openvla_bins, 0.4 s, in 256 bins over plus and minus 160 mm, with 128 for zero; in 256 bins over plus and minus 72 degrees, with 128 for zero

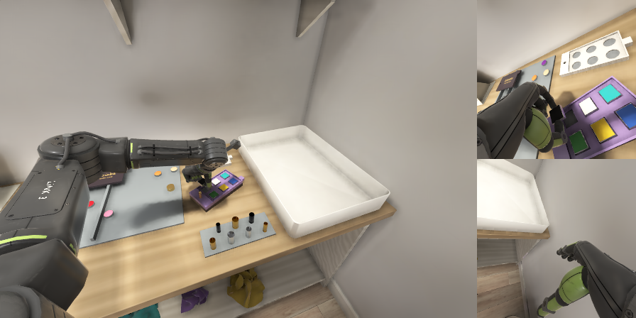R 418 164 284, 0 79 61, 39 -56 73, 96, tips 15 -12 123, 21 106 124, 4 106 125, -13 107 122, -28 104 102. L -131 91 695, -1 80 60, 73 41 -55, 13, tips 18 -27 107, 18 -66 108, 6 -45 63, -10 -43 55, -22 -42 51. Base. Camera 546, 0 -79 -61

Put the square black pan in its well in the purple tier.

128 128 128 128 128 128 255 128 128 128 128 128 128 128 128 128 128 128 128 128 128 128 133 141 139 128 128 128 0 128 128 128 128 128 128 128 128 128 128 128 128 128 128 128 128 128 128
